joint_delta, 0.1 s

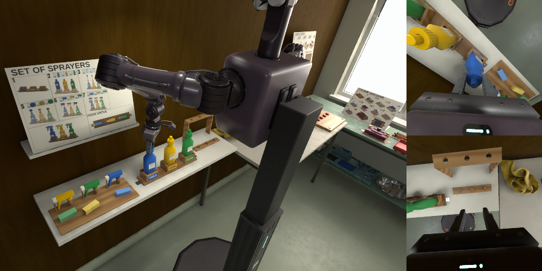R joints 103 71 -124 121 -62 -15 137, 413 -300 1052, 18 0 -98, -1 -100 0, 40. L joints 93 36 -124 105 -60 -10 13, 434 175 989, 6 5 -100, -59 81 0, 34. Torso joints 919. Base. Camera -351 731 1691, 55 -65 -53, -70 -70 13

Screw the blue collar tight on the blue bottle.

L509520485512534501216490 B500500500
